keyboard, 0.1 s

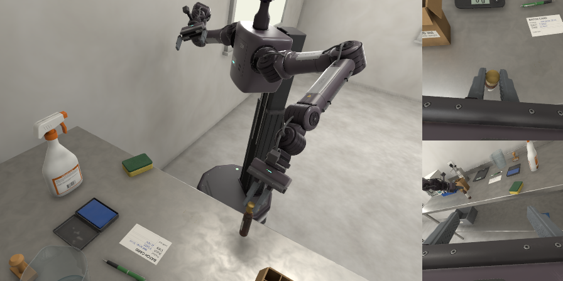R -58 366 1204, -9 31 -95, -89 39 22, 110. L 169 569 486, -44 74 -50, -75 0 66, 21. Camera 699, 6 59 80, 100 -10 0

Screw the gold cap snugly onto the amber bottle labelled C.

L> f2 x21
